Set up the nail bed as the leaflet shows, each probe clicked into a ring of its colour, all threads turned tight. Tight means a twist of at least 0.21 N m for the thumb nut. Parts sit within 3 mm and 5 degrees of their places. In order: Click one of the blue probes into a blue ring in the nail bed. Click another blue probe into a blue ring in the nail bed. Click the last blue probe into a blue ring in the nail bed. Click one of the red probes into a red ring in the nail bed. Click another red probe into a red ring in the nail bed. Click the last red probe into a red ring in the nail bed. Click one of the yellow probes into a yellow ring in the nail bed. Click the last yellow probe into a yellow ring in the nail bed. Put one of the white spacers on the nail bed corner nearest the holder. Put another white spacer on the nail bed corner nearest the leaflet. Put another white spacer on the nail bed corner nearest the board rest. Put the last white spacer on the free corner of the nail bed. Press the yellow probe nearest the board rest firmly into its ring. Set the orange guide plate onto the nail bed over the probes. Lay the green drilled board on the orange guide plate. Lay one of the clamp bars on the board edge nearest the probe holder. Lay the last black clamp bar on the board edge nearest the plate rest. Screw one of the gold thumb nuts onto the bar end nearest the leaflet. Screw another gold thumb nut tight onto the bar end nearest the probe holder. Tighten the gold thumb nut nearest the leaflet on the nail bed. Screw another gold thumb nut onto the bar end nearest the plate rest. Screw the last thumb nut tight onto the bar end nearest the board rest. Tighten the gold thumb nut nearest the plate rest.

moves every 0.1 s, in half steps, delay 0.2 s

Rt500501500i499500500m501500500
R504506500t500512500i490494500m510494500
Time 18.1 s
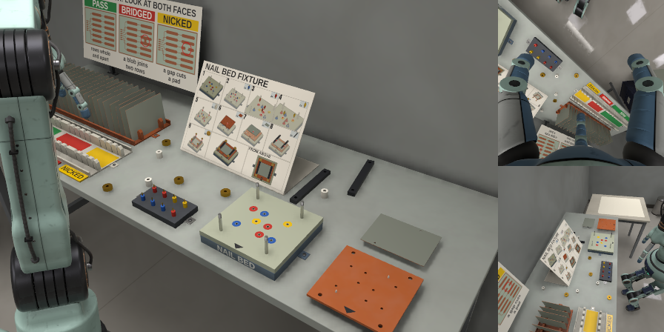C534 R386623494499600500407500537142t500418647i571541647m429541647e414565413

R512514503
R523530507t500511499i491495499m509495499
R537552511t500507499i491495499m509495499
R547570512500498500500t500506500i490495500m510495500
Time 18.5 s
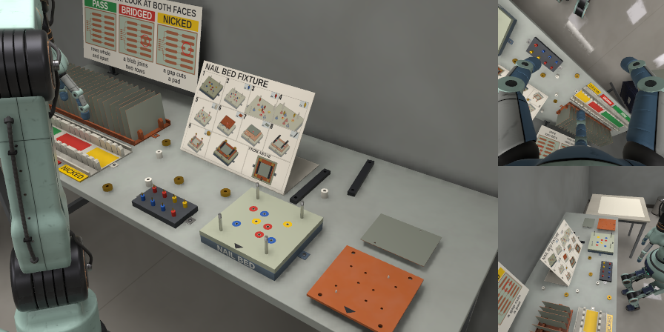C534 R387625495499600500407499536126t500429647i561535647m439535647e414565412

R553578515t500505500i490494500m510494500
R555582515t500505500i489494500m511494500
R555584515t500507500i490494500m510494500
R553582515500498498500t500508500i490494500m510494500
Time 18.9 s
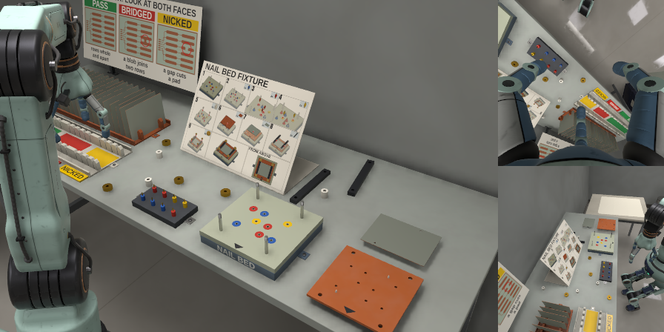C534 R398641498499600499407499536105t500436647i551530647m449530647e413565413

R555584515t500509500i490494500m510494500
R555582515t500509500i490494500m510494500
R553582513t500509500i490494500m510494500
R553584513502498498500t500508500i490494500m510494500
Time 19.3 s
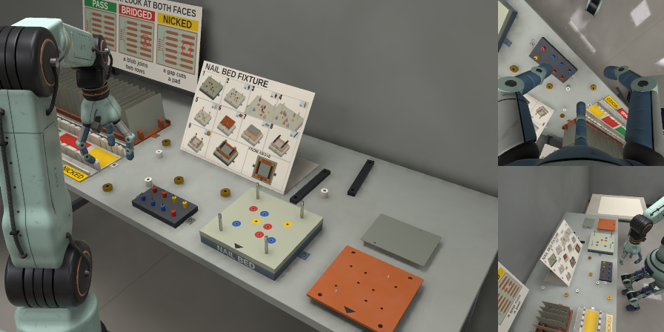C534 R410659501499600499406500535081t500446647i539523647m461523647e412566419

R553582515t500512500i490494500m510494500
R555582515t500512500i489494500m511494500
R555582515t500512500i489494500m511494500
R549578514t500512500i490494500m510494500
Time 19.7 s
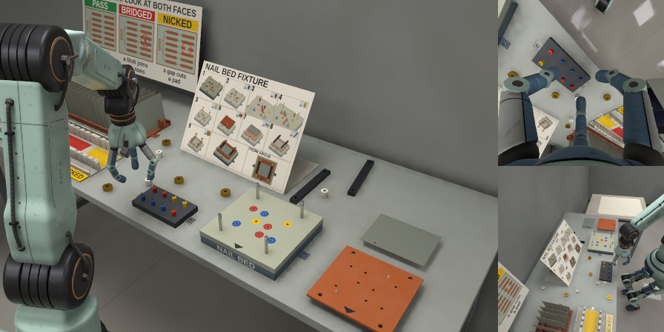C534 R422677504499600500406500534055t500458647i528516647m472516647e413569429

R543572513500498498500t500512500i495497500m505497500
R529558508t500512500i496497500m504497500
R512540503t500504500i498499499m502499499
R502522500t500509496i485491493m516491493
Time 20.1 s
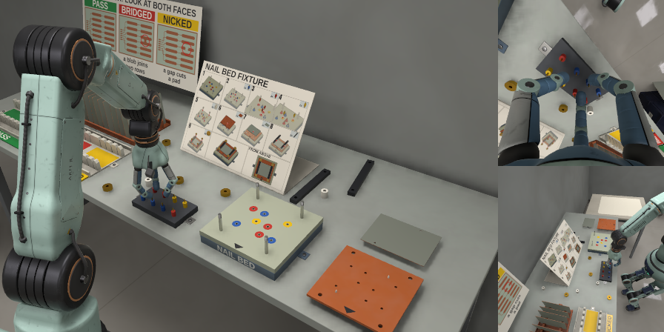C534 R432694507500600499406500534030t500473647i518510647m482510647e417574442

Rt500505500i499500500m501500500
Rt500512495i487493493m513493493
Rt500521489i478487483m522487483
Rt500499501i505503502m494503502
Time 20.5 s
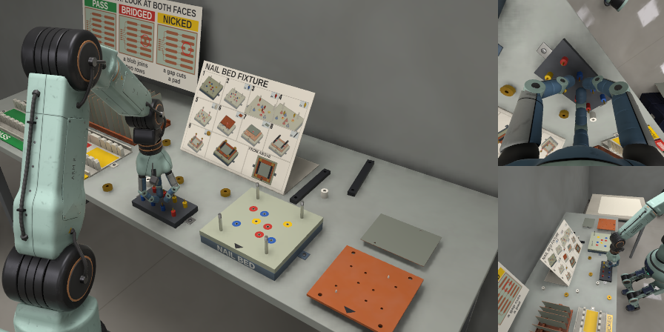C534 R433698507500600500406500534013t500482645i511506644m490506644e419576445

Rt500492505
Ri511508506
Ri506504503
hold
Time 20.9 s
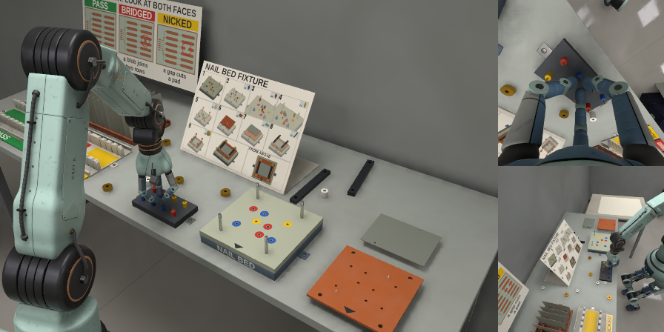C534 R433698507500600500406500534014t500484645i512507645m487507645e418576445

R500506500
R502514500
R502524500
R502530500502500502500
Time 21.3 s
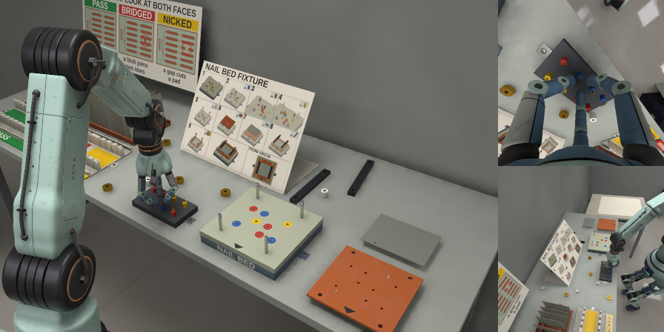C534 R433699507500600500406500534021t500481647i516509647m484509646e419576445

R502530500
R502524500500500500500
R500514500
hold
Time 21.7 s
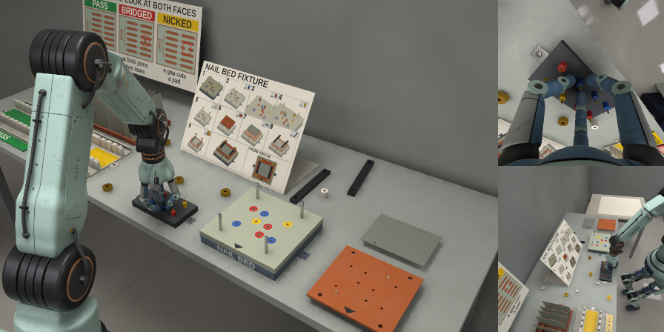C534 R433705507499600500406499534021t500481647i516509647m484509646e420578449

hold
Rt500501500i499500500
Rt500505500i496498500m503498500
hold
Rt500505500i496497500m504498500
